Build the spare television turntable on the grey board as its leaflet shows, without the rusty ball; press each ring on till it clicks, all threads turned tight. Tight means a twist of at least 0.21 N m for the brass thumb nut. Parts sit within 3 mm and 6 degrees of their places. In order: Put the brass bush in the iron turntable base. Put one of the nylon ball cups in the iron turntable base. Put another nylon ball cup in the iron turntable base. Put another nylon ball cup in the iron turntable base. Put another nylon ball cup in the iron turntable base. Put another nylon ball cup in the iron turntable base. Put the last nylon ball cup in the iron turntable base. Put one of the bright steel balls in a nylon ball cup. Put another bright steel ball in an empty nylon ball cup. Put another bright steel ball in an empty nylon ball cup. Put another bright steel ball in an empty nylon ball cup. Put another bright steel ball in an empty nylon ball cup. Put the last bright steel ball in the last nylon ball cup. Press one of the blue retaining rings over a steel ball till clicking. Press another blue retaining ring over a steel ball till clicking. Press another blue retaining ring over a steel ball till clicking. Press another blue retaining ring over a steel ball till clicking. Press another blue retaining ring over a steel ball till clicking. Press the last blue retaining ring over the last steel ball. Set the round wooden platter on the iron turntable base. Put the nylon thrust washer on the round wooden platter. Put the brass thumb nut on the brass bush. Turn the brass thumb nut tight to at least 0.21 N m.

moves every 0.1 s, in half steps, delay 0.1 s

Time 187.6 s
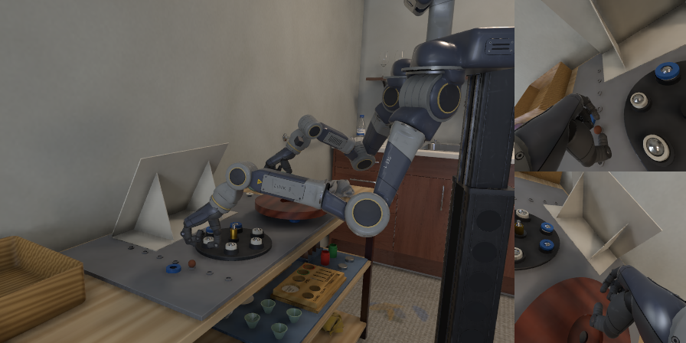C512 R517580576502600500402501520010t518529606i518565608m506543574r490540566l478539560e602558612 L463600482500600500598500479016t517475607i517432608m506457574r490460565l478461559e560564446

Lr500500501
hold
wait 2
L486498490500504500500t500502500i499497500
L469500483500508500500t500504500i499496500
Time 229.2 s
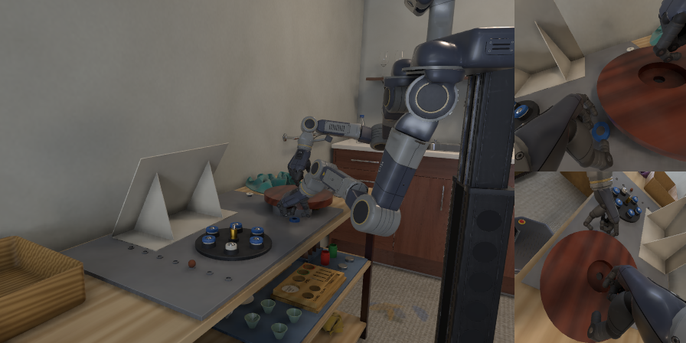C512 R548589622520595525440532427030t516516607i516578608m506543574r490540566l478539559e627542630 L534607571513594531593500463030t516484607i516422607m506457574r490459566l478461559e572572469

L500510494502502499500
L499522492t500497499i500504500
L500524494t501495499i501505500
L501518496501500502500t501495500i501505501e499500496
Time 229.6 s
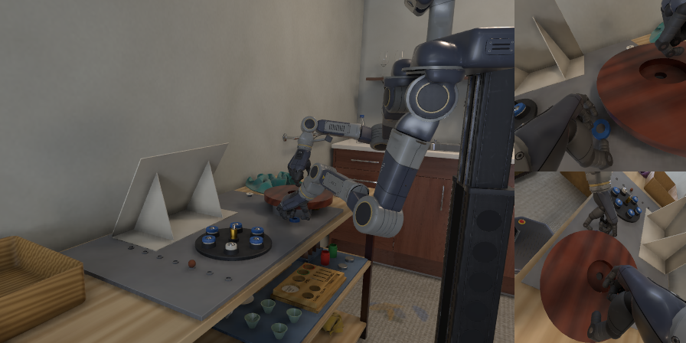C512 R548589622520595525440532427030t516516607i516578608m506543574r490540566l478539559e627542630 L533610570513594532593500462027t516482606i516424607m506457574r490459566l478461559e573573468

L501510497t501496500i501505500
Li500505500
hold
Lt499501500i500501500
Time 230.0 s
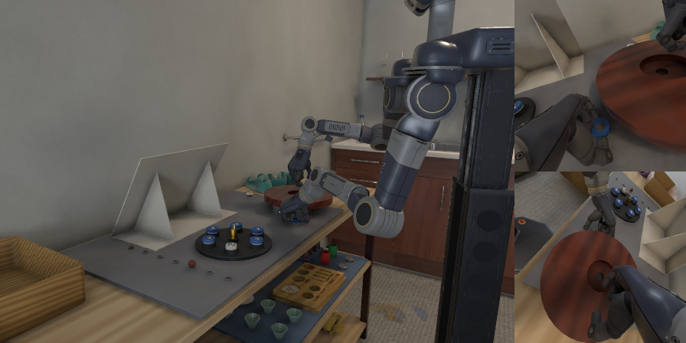C512 R548589622520595525440532427030t516516607i516578608m506543574r490540566l478539559e626542630 L533612570513594532593500462021t517479606i517430608m506457574r490459566l478461559e573573468

Lt499499500i500502499m500500498r500500498l501500498
Lm500500497r500500497
L501496496t500497500i501503499m500500497l501500497
L499474492m500500497r499500497
L498448480m500500497r499500497l500500498
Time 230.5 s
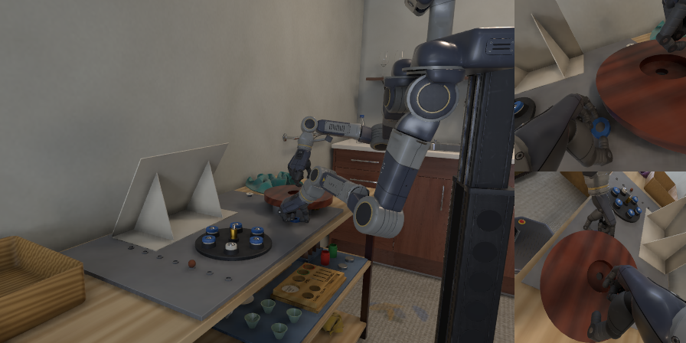C512 R548589622520595525440532427030t516516607i516578608m506543574r490540566l478539559e626542630 L533611570513594532593500462021t517479607i517430607m506457571r491460563l479461557e573573467

L491444440l500499498
L484454398m500499499r500499498
L480472374r500499499
L476488369
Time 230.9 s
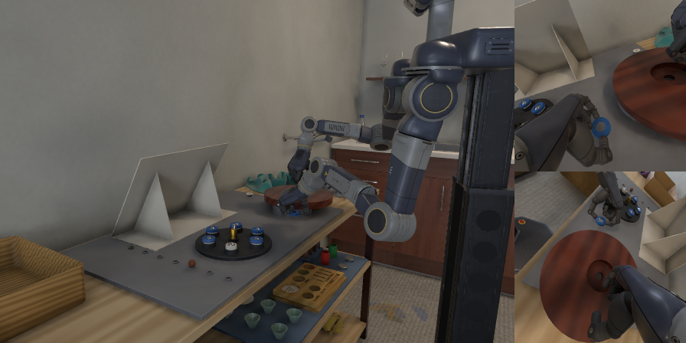C512 R548589622521595525440532427030t516516607i516578608m506543574r490540566l478539559e627542630 L530600554513594532593501463020t517478607i517430607m506456568r490459560l479460554e589576461

L465496373
L452500377t500498499
L435500384i500504499m500500499
L423500393r500499499
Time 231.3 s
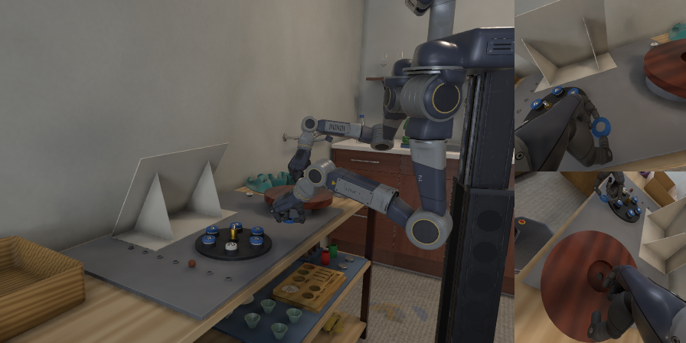C512 R549589622520595524440532427030t516516607i516578608m506543574r490540566l478539559e626542630 L523600530512594533593501462020t517478607i517430607m506456568r490459560l479460554e603576462

L410500405m500500499l500499499
L401500416m500500499
L401500429497498499500
L409500439t499497498e416486462
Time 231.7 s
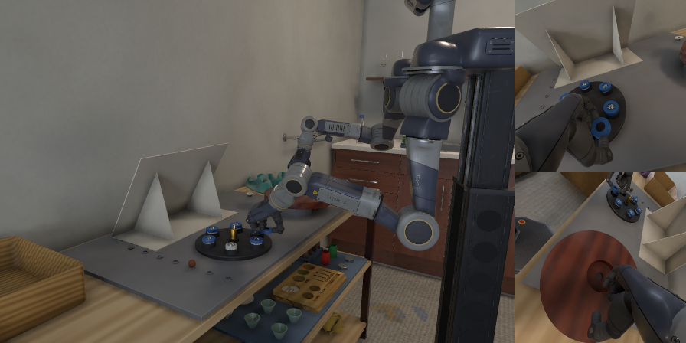C512 R548589622520595525440532427030t516516607i516578608m506543574r490540566l478539559e626542630 L501600508513594532593500462020t517478607i517430608m507456567r490458559l478459554e586576458

L425500451
L440500458
L457500470
L472500480
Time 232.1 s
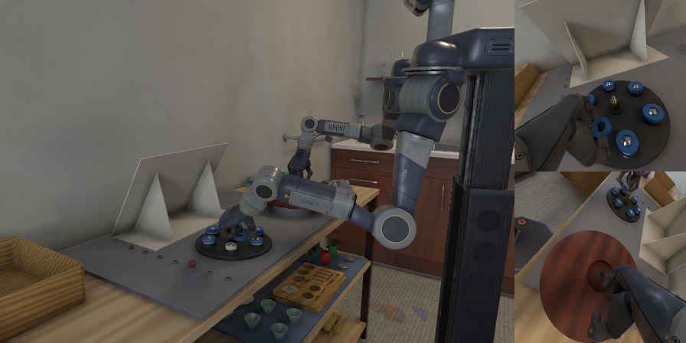C512 R548589622520595525440532427030t516516607i516578608m506543574r490540566l478539559e627542630 L486600499514594531593499463020t517477606i517430608m507456566r490458559l478459554e575573453

L486502490t500498499
Lt500499499i501504499m500500501
L502500499501500502500r500500501l501501501
Lt499499499
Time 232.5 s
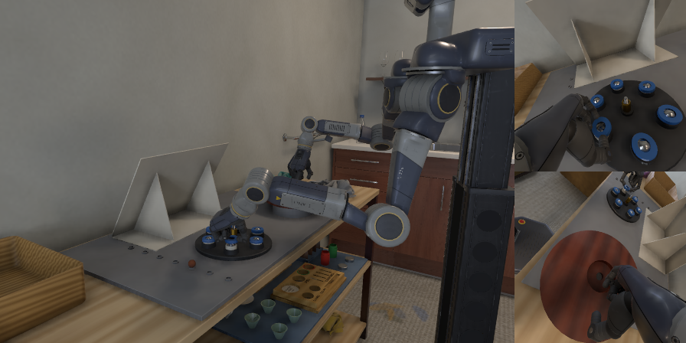C512 R548589622520595525440532427030t516516607i516578608m506543574r490540566l478539559e627542630 L482601496513594531593499463020t517478607i517430608m507456567r490458559l478459554e572572452

hold
hold
L500504494492500502500
L499510490487500504500
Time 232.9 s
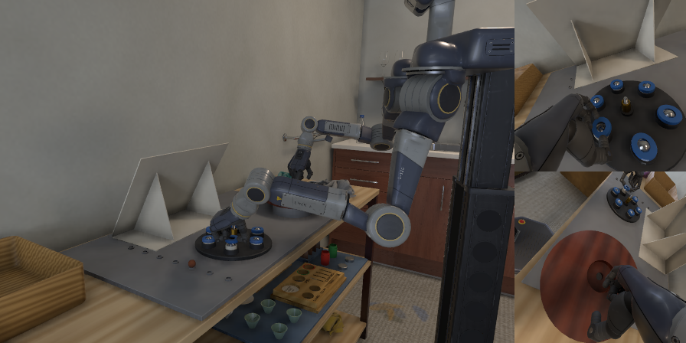C512 R548589622520595525440532427030t516516607i516578608m506543574r490540566l478539559e627542630 L482601496513594532593500463020t517478606i517430608m506456567r490458560l479460554e573572452

L501514491490500503500
L503516497
L501510497
hold
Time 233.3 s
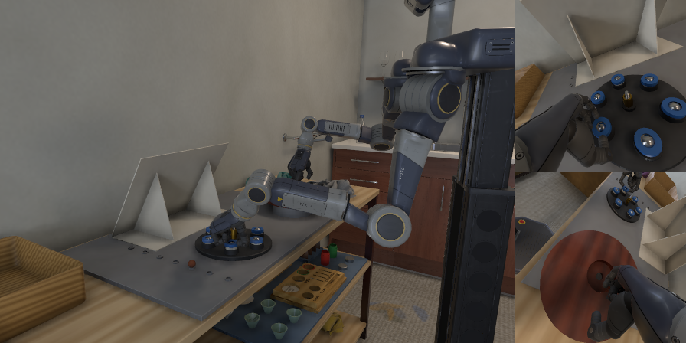C512 R548589622520595525440532427030t516516607i516578608m506543574r490540566l478539559e627542630 L482604495511596525593499463020t517478606i517430608m506456567r490458560l479460554e573572452

hold
L502500499
hold
hold
hold
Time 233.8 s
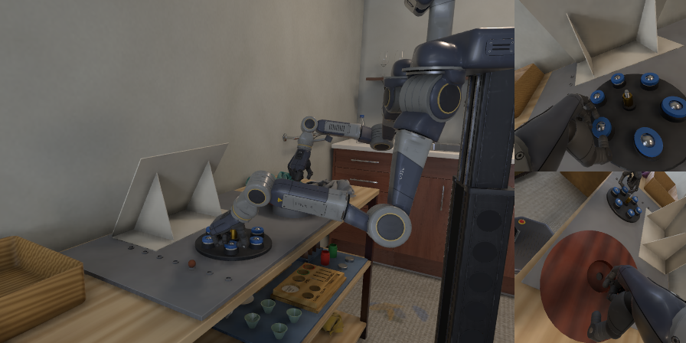C512 R548589622520595525440532427030t516516607i516578608m506543574r490540566l478539559e627542630 L482604495511596525593499463020t517478606i517430608m506456567r490458560l479460554e573572452

L502502499
hold
hold
hold
Lt500499500i500502500
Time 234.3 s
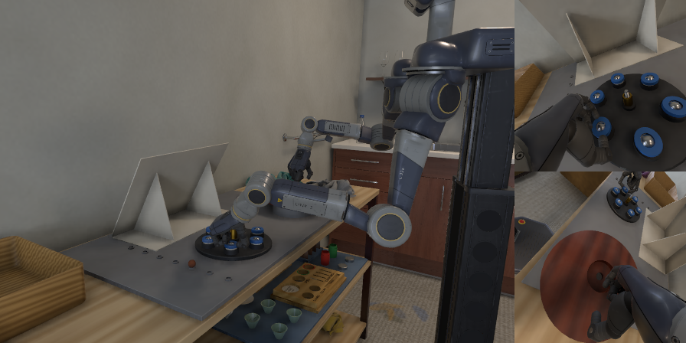C512 R548589622520595525440532427030t516516607i516578608m506543574r490540566l478539559e627542630 L482604495511596525593499463020t517478606i517430608m506456567r490458560l479460554e573572452

Lt500500501i500501500
Lt500502500i500499500
Lt500503500i500497500
Lt499503500i500497500
